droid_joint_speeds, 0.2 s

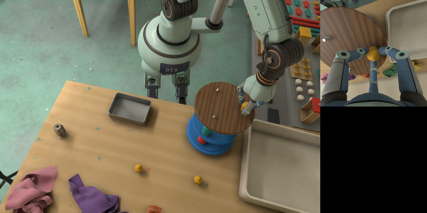R joints -21 17 100 -3 57 -3, 444 169 280, 0 1 -100, 90 43 1, 27, tips 0 -22 146, 19 11 146, -18 10 146. Torso joints 291. Base. Camera 828 -226 962, -51 12 -85, 13 99 6

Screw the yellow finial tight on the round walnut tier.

[0.02, -0.01, 0.01, 0.02, -0.03, 2.15, 0.91, 0.000, 0.000, 0.000, 0.000, 0.000, 0.000, 0.000, 0.000, 0.000, 0.000, 0.000, 0.000, 0.00]
